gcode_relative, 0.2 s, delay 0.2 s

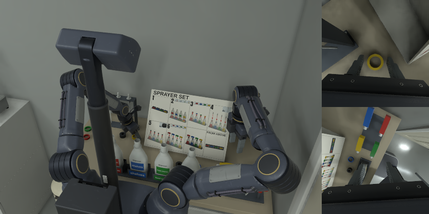R 299 -378 1138, 0 0 -100, -89 -46 0, 52. L 565 127 866, 26 -22 -94, -64 -76 0, 56. Base. Camera -577 -304 1891, 80 20 -57, 24 -97 -1

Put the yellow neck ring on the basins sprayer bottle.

T2 G91 G1 X-0.6 Y-0.3 Z0.1 A0.2 B-0.4 C0.0 S16.4
